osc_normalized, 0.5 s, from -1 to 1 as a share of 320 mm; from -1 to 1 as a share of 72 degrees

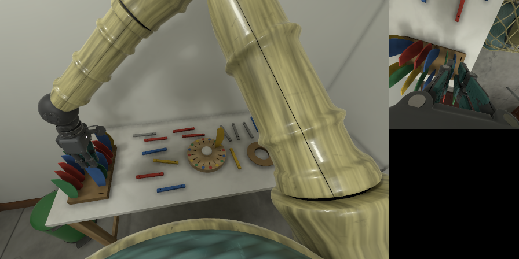R 562 248 196, -3 8 -100, -99 10 4, 12. Base. Camera 127 -21 729, 66 -18 -73, -26 -97 0

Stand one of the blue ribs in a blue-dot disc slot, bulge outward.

[-0.006, 0.004, -0.090, 0.000, 0.000, 0.000, 0.79, 0.000, 0.000, 0.000]
